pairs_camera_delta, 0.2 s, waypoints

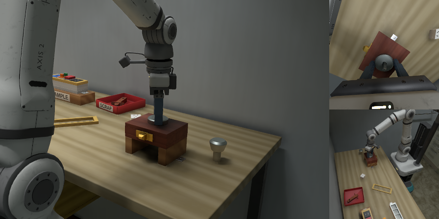R -17 17 870, -2 95 31, -6 -31 95, 55. Camera 393, 4 -95 -31

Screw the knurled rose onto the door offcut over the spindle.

position x=+0 y=+0 z=+0 rotation rx=+0.2 ry=-2.9 rz=-0.9 grip=-9
